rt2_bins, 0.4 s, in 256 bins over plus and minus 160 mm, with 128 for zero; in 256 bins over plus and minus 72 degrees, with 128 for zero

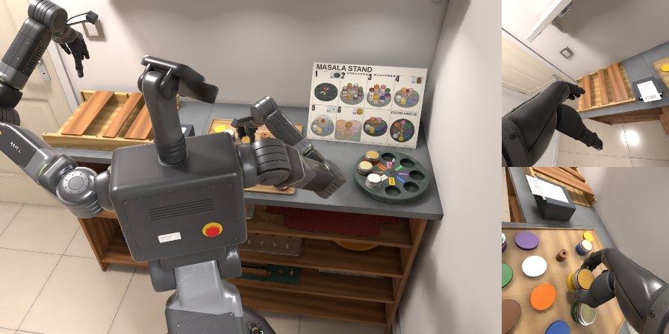R 470 -244 88, 0 0 -100, 95 32 0, 43, tips 15 17 124, 24 76 125, 6 76 125, -10 40 60, -21 40 54. L 495 243 465, 0 0 -100, -100 2 0, 96, tips 15 12 123, 21 -106 124, 4 -106 125, -13 -107 122, -28 -104 102. Base. Camera -759 -54 1053, 74 -12 -66, -20 -98 -5

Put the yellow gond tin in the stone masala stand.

0 86 71 143 128 128 122 179 128 126 128 128 129 128 128 129 127 128 129 127 127 129 126 128 128 128 128 128 128 0 128 128 128 128 128 128 128 128 128 128 128 128 128 128 128 128 128 128
